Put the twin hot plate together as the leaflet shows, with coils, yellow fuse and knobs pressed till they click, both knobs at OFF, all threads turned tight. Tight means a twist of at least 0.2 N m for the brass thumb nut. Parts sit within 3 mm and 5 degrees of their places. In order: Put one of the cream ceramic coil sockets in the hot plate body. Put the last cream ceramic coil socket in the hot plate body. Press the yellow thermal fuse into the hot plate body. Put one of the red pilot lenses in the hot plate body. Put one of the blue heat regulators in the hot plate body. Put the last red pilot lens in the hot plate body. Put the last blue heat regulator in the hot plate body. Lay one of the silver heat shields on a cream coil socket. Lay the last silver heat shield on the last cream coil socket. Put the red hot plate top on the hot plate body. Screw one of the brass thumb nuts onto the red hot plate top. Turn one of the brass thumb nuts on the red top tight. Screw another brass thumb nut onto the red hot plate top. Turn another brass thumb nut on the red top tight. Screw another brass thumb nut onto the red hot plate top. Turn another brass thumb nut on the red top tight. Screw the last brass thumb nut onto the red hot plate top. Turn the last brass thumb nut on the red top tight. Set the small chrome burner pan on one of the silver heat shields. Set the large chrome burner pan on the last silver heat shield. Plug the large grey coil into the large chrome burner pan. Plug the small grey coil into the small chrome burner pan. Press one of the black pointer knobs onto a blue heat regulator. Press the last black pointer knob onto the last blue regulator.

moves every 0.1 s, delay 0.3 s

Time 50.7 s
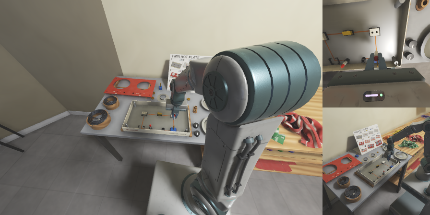C548 R515633348500600500600501491011e528521280

R483511488
R494507496
R500503500
hold
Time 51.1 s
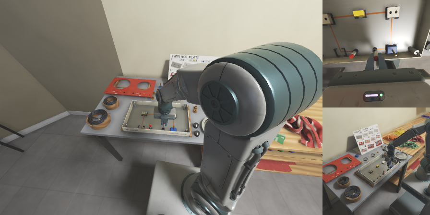C548 R502638339500600500600500491011e525521278

hold
hold
R500502501
R500505501e494501501
R501508501
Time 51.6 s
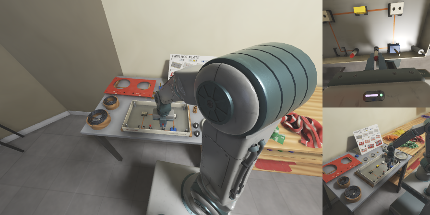C548 R502639339499600500600501491011e525521279

R500509500
R501506500
hold
R500500499
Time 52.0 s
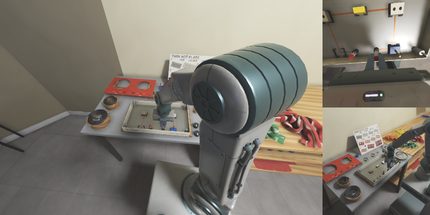C548 R502641340499600500600501491011e523522280

hold
hold
hold
R500503500500501501500
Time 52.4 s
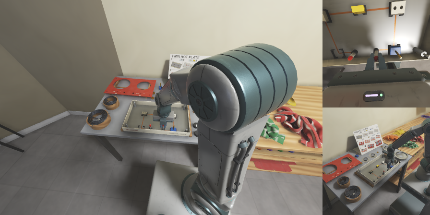C548 R502642340499600500600501491011e522522280

R500507500
R500509500500500500500
R500509500500499500510
R500506500500500500509
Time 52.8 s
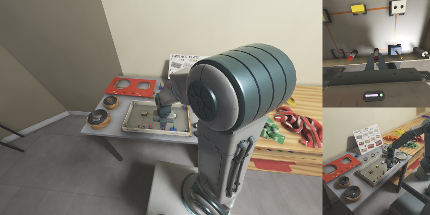C548 R502643339498600500600502491011e522523281

hold
hold
hold
hold
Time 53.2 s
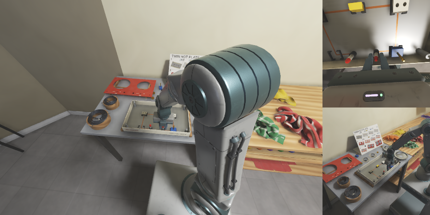C548 R502646340499600500600501491020e520523283

R500487500
R500472500
R500459500
R500455500
R500459501
